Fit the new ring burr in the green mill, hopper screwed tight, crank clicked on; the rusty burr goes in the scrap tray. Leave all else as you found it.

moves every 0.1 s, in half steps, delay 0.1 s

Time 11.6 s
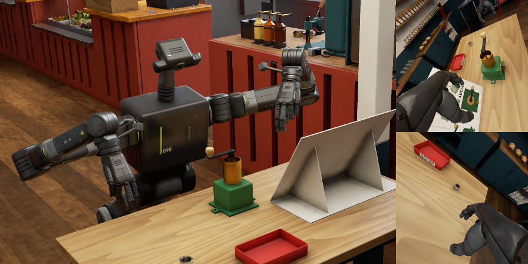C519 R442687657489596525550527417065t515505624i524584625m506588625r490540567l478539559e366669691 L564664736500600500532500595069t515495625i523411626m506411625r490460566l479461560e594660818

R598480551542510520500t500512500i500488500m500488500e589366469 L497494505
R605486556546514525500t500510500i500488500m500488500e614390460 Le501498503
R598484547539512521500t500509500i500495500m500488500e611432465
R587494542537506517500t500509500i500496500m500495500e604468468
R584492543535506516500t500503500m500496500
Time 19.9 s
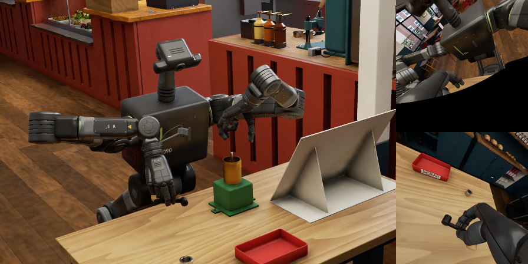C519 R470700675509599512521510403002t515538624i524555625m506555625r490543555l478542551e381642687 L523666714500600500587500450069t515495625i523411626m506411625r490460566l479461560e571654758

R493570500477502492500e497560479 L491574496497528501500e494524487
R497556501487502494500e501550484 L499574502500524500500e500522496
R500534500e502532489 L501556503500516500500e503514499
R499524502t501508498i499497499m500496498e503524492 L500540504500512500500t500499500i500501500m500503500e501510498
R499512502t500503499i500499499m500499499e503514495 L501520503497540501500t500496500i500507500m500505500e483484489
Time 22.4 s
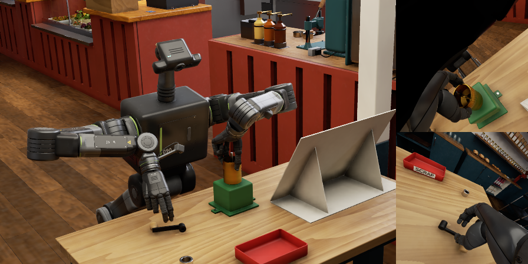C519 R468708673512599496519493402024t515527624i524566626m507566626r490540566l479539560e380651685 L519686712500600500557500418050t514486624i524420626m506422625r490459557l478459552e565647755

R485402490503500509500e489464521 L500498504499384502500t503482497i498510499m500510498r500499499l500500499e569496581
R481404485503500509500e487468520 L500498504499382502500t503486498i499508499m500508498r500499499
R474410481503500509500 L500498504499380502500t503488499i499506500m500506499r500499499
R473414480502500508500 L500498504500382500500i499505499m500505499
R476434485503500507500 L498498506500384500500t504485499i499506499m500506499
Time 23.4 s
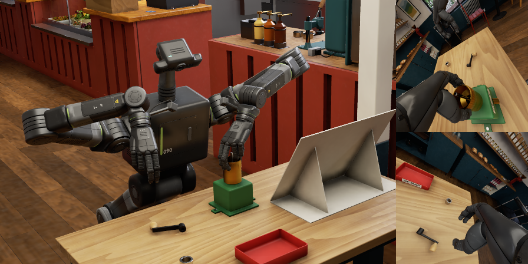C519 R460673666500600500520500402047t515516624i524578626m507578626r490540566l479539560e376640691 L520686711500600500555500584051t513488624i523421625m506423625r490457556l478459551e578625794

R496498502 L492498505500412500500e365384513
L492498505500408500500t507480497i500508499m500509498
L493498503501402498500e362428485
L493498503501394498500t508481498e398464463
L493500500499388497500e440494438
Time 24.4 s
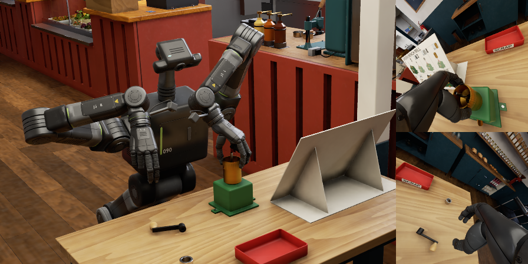C519 R459673667500600500520500402047t515516624i524578626m507578626r490540566l479539560e377640691 L520686712499600500405500531051t514487624i523420625m506421625r490457556l478459551e539603777

L495500497502384501500e504570412
L495500497502388501500t504490499i500506500m500506499e519580422
L498500496502402501500t500499500i500501500m500501500
L499502497503412499500t499500500e452496483
L500498500500434500500t500502500i499500500m501500500e422460507
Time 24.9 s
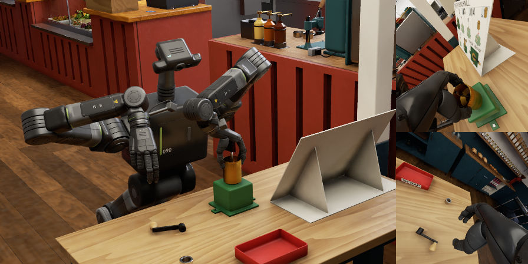C519 R459673666500600500520500402047t515516624i524578626m507578626r490540566l479539560e376641691 L519686712500600500421500439052t515486624i523417626m505419626r490457556l478459551e542620757

L497494501498466499500t500502500i500499500m500499500
L498494503t500503500i500499500
L501496503t500508500i500494500m500494499r500501502l500501501
L502498504500526500500i500492500m500493499r500501504l500501503e513502501
L501498503500570500500i500495500r500503505l501503504e550518499
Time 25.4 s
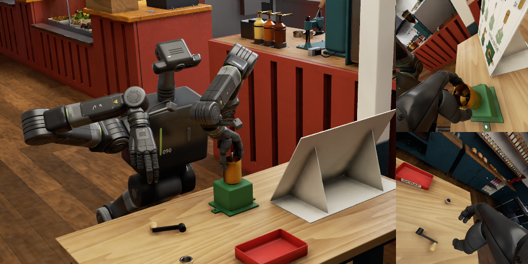C519 R459673666500600500520500402047t515516624i524578626m507578626r490540566l479539560e377640691 L519686712500600500442500418061t514491624i523414626m506415626r490457556l478459551e532615758

L500498504500604500500i500501500m500499500r500501506l501501505
L501498503499616502500t501500500e543488533
L501496503498618499500r500499503l500500502
L501496503498618499500r500500502l500500502
L501498503500618500500e571500553
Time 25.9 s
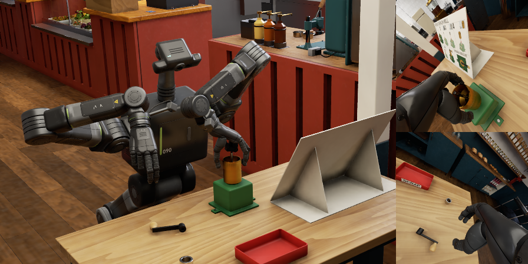C519 R459673666500600500520500402047t515516624i524578626m507578626r490540566l479539560e377640691 L519686712500600500401500487069t515495624i523411626m506411625r490459564l478461557e543614764

L501500503500614500500r500501501l501500502
L501498503500616500500
L501498503500618500500r500500501e600542562
L502498504500616500500
R501498503 L501498503500614500500
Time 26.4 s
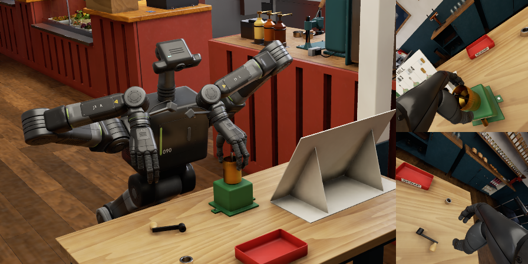C519 R459673666500600500520500402047t515516624i524578626m507578626r490540566l479539560e377640691 L519686712500600500439500579069t515495624i523411626m506411625r490460566l479461560e565619779

L502500501500608500500e578574548
L502498501499600502500
L502498501499596502500
L501498503499594502500
L501500503500594500500
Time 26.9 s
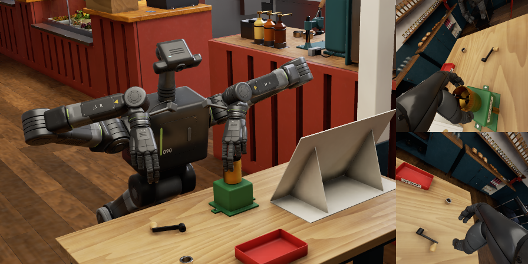C519 R459673666500600500520500402047t515516624i524578626m507578626r490540566l479539560e377641691 L519686712500600500528500596069t515495624i523411626m506411625r490460566l479461560e583637789

L502498501500598500500
L502498501500602500500
L501500503500608500500
L501500503500612500500e472542422
L499498502500616500500
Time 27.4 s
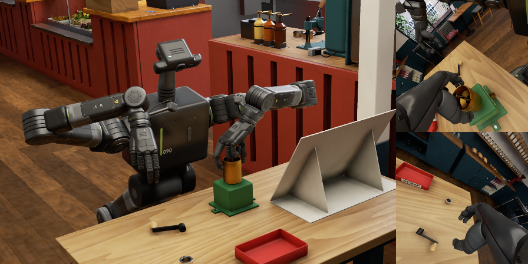C519 R460673666500600500520500402047t515516624i524578626m507578626r490540566l479539560e377641691 L519686712500600500592500540069t515495624i523411626m506411625r490460566l479461560e586654780

L499498502498618499500e444518409
L499500502498618499500
L499498502498618499500e427498417
L501498503501614498500t500495500i500503500m501504500e425466432
L501498503499608497500t500490500i500508500m501510500e427424455
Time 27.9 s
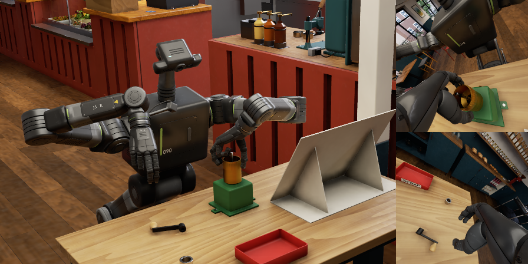C519 R459673666500600500520500402047t515516624i524578626m507578626r490540566l479539560e376641691 L519686712499600500581501442069t515495624i523411626m506411625r490460566l479461560e572659758

L500498504499600497500t500494500i500510500m500510500e428388479
L501496503498570499500t500496500i500504500m500505500e438400493
L502498504498532499500
L503500502t500482498i500507499m500507498r500500498l500500498
Lt502467493i499515498m499514496r500500497l500500497
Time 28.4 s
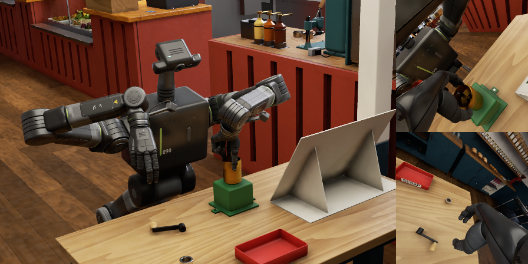C519 R459674667500600500520500402047t515516624i524578626m507578626r490540566l479539560e377641691 L518686712500600500525500403055t516489624i523418626m506420625r490460566l479461560e558640753

Lt503460489i499520497m499518495r500500497
Lt504464490i498519497m500517495r500500497l501500497
L501498503500486500500t503466492m500517496r500500497
L502498504500444500500t503471494i499516498m500514497r500500497l501499498e525494521
L502498504500404500500t502477496i499513499m500512498r500500497l500500498
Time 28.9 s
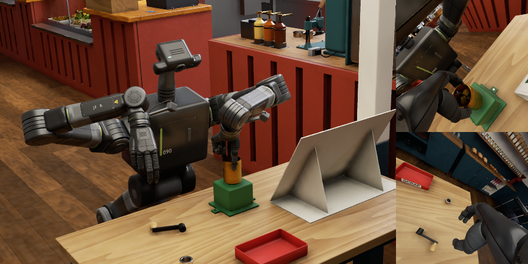C519 R459673666500600500520500402047t515516624i524578626m507578626r490540566l479539560e377641691 L519686712500600500528500404050t515485624i523419625m506421625r490460561l479461555e558640753

L502498504500386500500t502483498i499510499m500508499l500500498
L500500504500382500500t503487498i499507499m500506499r500499497l500500498e580530564
L500498504499382502500t504490499i499505499m500504499l500499498e584540573
L500498504499382502500
L500498504499382502500t504483498i499506500m500506499r499499499l500499499e550476596
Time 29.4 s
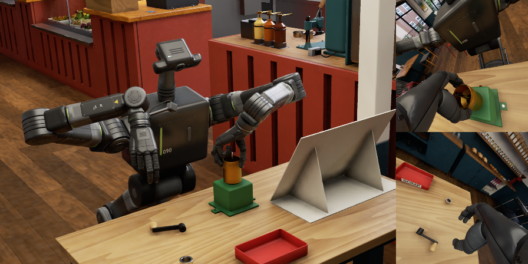C519 R459674666500600500520500402047t515516624i524578626m507578626r490540566l479539560e377640691 L519686711501600500594499466052t514488624i523420625m506422625r491459557l479460552e575643768

L498498506499382502500t504475496i499510499m500510498l500499500
L498498506499386502500t505471495i499512499m500511498r499498499l500499500e507434588
L497498505499386502500t505472495
L497498505499394502500t506474496e455396566
L494498506499402502500t506476496i499510499m500510498
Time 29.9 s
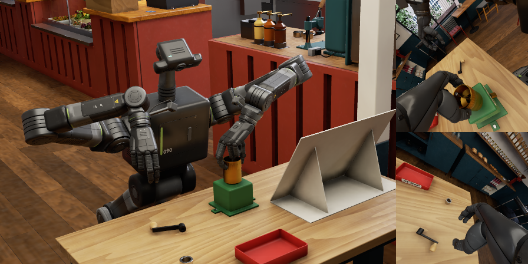C519 R460673666500600500520500402047t515516624i524578626m507578626r490540566l479539560e376640691 L520686711501600500578499562051t513487624i523421625m506422625r490457556l478459551e580631790

L492500505500412500500t507477497i499509499m500509498e395376534
L492500505500420500500t507479497i499508499m500508498e371382523
L492500505500426500500t508480497e355396514
L492500505500426500500e385432502
L493500503500424500500i500508499e423464486
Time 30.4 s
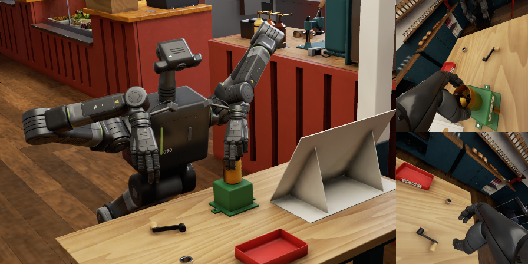C519 R460673667500600500520500402047t515516624i524578626m507578626r490540566l479539560e377641691 L520686712500600500513500599051t512487624i523420625m506422625r490457556l478459551e554603799

L492500502498422499500t508478497i500510499m500510498e447482475
L492500502498416499500e454492461
L493500500500402500500t508477497e463502440
L491500499500390500500l500500499e472516418
L492500497500384500500t508478497e483532401
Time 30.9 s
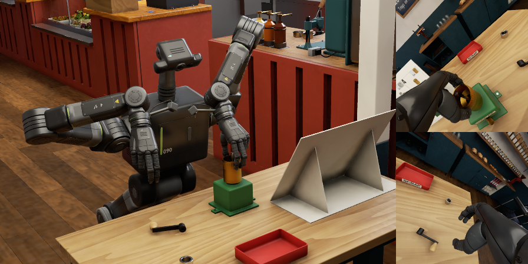C519 R460673667500600500520500402047t515516624i524578626m507578626r490540566l479539560e377640691 L520686712500600500442500582051t514487624i523420626m505422625r490457556l478459551e540598792

L492500497500382500500e496550392
L493500496500382500500e506564392
L495500497500382500500e498564403
L495500497500382500500t507480497e503568414
L496500495500388500500t504488499i499507500m500506499e519578422
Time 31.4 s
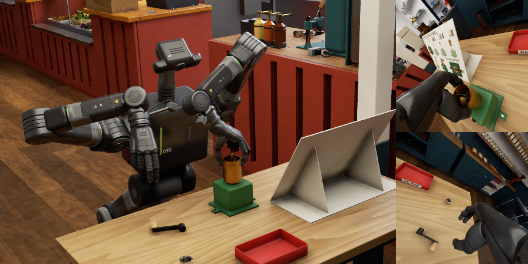C519 R459673667500600500520500402047t515516624i524578626m507578626r490540566l479539560e377640691 L519686713500600500400500492051t514486624i523419626m505421625r490457556l478459550e539609768

L498502496500400500500t500498500i500502500m500501500
L501502498500412500500t499500500i500502500e458500480
L500500500500432500500t500502500i500500499m501500500e426464504
L497494501497462501500t500502500i500499500m500499500
Lt500503500i500498500m500499500
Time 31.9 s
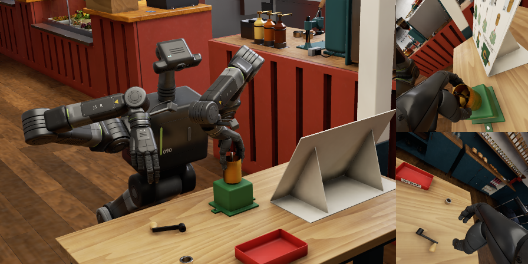C519 R459674666500600500520500402047t515516624i524578626m507578626r490540566l479539560e376640691 L519686712500600501438501421055t514487625i523417626m505418626r490457556l478459550e534616758

Lt500508500i500494500m500495499r500501502l500501501
L503498502500522500500t501507500i500492500m500493499r500500504l500501503
L501498503503566499500i500496500m501495500r500501504l501502506e542516501
L500498504500602500500i500501500r501503504l501500504
L501498503499614502500r501503504l501500502e539484535
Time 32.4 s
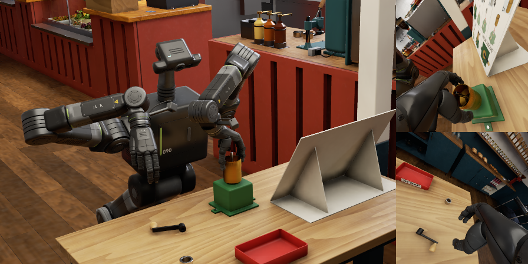C519 R459673666500600500520500402047t515516624i524578626m507578626r490540566l479539560e377640691 L519686712500600501428500431070t515495625i524409626m506411625r490457560l478460554e535615759

L501496503498616499500m500501500r500501505l500500502
L500496504498616499500
L501498503500618500500l500500502
L502498501500616500500
L502498501500616500500l501500501
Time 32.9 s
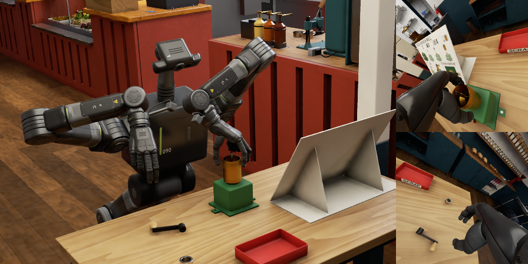C519 R459673666500600500520500402047t515516624i524578626m507578626r490540566l479539560e377640691 L519685712500600500404500527069t515495625i523411626m506411625r490460566l478460558e550613770

L501498503500616500500
L501498503500616500500l500500501e600556562
L501498503500614500500l500501501
L501498503499610502500
L502500504499604502500e565574540
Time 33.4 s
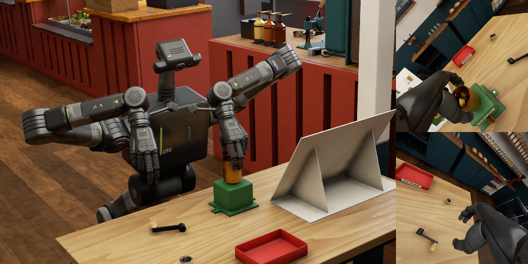C519 R459673666500600500520500402047t515516624i524578626m507578626r490540566l479539560e377640691 L518685712500600501473499596069t515495625i523411626m506411625r490460566l478461559e574625784

L503500502499596502500
L502498501500594500500e539578502
L501498503500596500500
L501498503500600500500
L499500502500602500500
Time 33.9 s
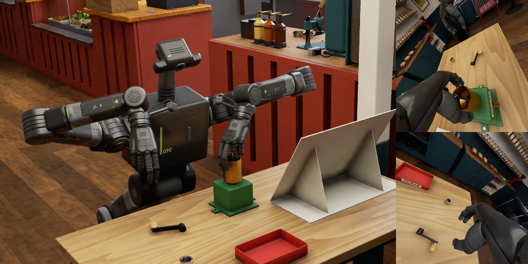C519 R459673666500600500520500402047t515516624i524578626m507578626r490540566l479539560e376640691 L519685712500600500557500582069t515495625i523411626m506411625r490460566l478461559e586645788

L499500502500606500500e486552436
L499498502500612500500
L499498502500616500500e459532416
L499498502500618500500
L501498503498618499500e435508413
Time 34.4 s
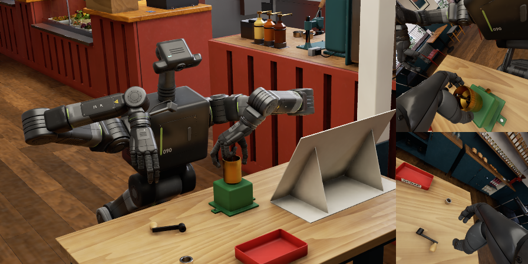C519 R459673666500600500520500402047t515516624i524578626m507578626r490540566l479539560e376640691 L519685712500600500600500500069t515495625i523411626m506411625r490460566l478461559e582658771

L501500503498618499500e427496417
L501500503498616499500t500497500i500503500m500504500e426468433
L499500502499606497500t500491500i500509500m500509500e428426456
Re501502498 L501496503499598497500t500498500i500501500m500501500e422378481
L502496504499568497500t501487499i500505500m500506499r500500499l501499499e438396496
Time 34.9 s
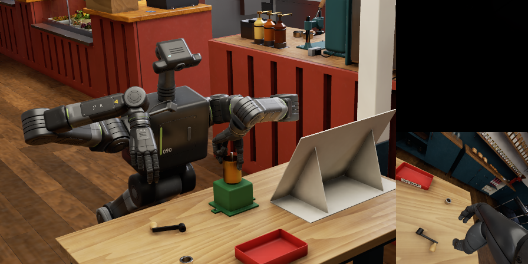C519 R459673666500600500520500402047t515516624i524578626m507578626r490540566l479539560e376640691 L518686712499600500553500415062t515492625i523415626m506416626r490460566l478461559e565653753

L502494504498532499500t500498500m500504500r500500501l501500500
L502500504500508500500t500501500m500505500r500500501
L503500502t500494500m500502500
Lt501477497i499509499m500508498r500500497l500499498
L501500503498498499500t503463491i499516498m500515496l500500497
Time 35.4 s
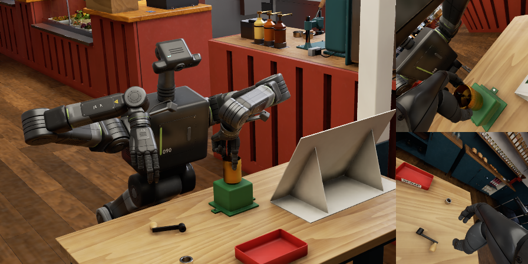C519 R460673666500600500520500402047t515516624i524578626m507578626r490540566l479539560e377640691 L519685712500600500525500403054t515488625i523418626m506420625r490460566l479461560e558640753

L501500503498466499500t504461489i499519497m500518495r500500497e515494514
L501498503500422500500i499520497m500519495r500500497l501500498
L502498504500392500500t503467491i498518497m499517496r500500497l501499498
L501500506499382502500t503472494i498514498m499514497r500500497l501499498e579520563
L501500506499380502500t503479496i498510499m500510498r500500497l500500498e589542569
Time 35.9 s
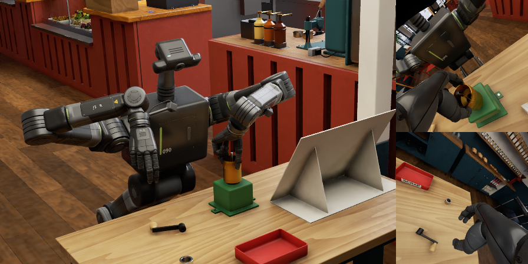C519 R459673666500600500520500402047t515516624i524578626m507578626r490540566l479539560e377640691 L519685711501600500564500423050t515486625i525420626m506421625r490460562l479461556e564639759

L500500504499380502500t503484498i499506500m500507499l500500498e583542575
L500498504500380500500t503488499i499504500m500504500r500499497l500500498
L498500506499382502500t503491499i499503499m500503499l500499498
L498500506499384502500t503489499e526452593
L497500505499386502500t504483498i500505500m500506499r499498499l500499499
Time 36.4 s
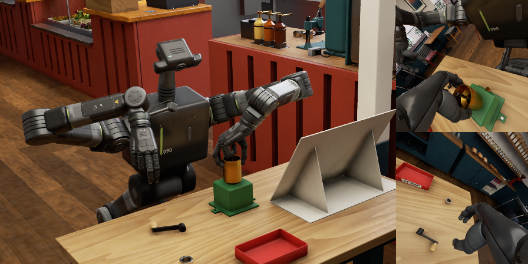C519 R460673666500600500520500402047t515516624i524578626m507578626r490540566l479539560e376641691 L519685711501600500598499517052t514488624i523420625m506421625r490459557l479460552e582643779

L497498505499390502500t505474495i500510499m500510498l500499500e479412572
L494498506499400502500t505468493i499513498m500513497
L494498506499406502500i499512498m500512497e430388543
L492498505500410500500t506472495i499511499r500499499l500500499e402380530
L492498505500410500500t507475496i499510499m500510498e375380517
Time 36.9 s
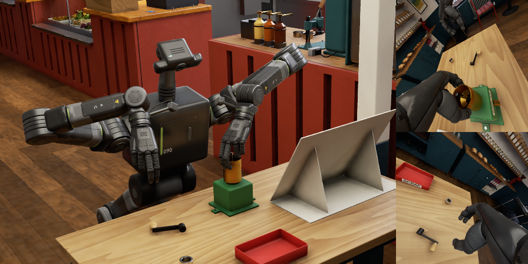C519 R460673667500600500520500402047t515516624i524578626m507578626r490540566l479539560e376641691 L520685712500600500546500589051t513487624i523421625m506422625r490458557l478458552e575621796

L492500502500406500500t507479497i499508499m501508498e354392505
L493500503500398500500t507482498i500506500m501507499e362420489
L493500503498394499500t507484498i500505500m501506499e402462463
L493500500498388499500i500506499m500507499e443492437
L494500498500382500500t507482498i499509499m500509498e466514413
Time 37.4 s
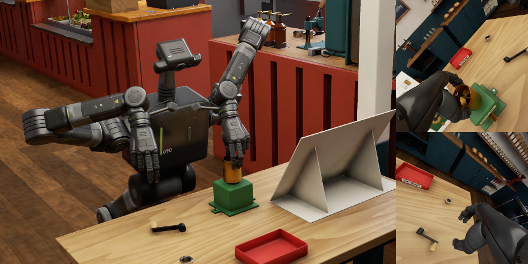C519 R459673667500600500520500402047t515516624i524578626m507578626r490540566l479539560e377641691 L520685712500600500463500593052t513486624i523419626m506420625r490457556l478458551e545599796

L492500497500382500500t507478497i499510499m500511498e480532399
L492500497500382500500t507476496i499511499e491550392
L495500497500384500500m501511498e500562393
L495500497500382500500e483554408
L496500495500382500500t506478496e482550421
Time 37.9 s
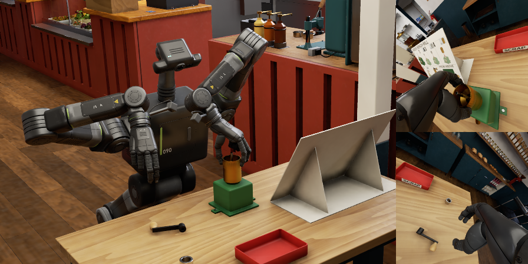C519 R459673667500600500520500402047t515516624i524578626m507578626r490540566l479539560e377641691 L519685713500600500401500515051t514486624i523419625m505420625r490457556l478458551e541608772

L498500496500384500500t506481497i499510499m500510498e503566426
L499502497500396500500t505485498i500509499m500509498
L501502498500406500500t504488498i500508499m500508498e462506478
L501500498500428500500t502494500i500504500m501504500e432472502
L501498498497464501500t500499500i500499500m500500501
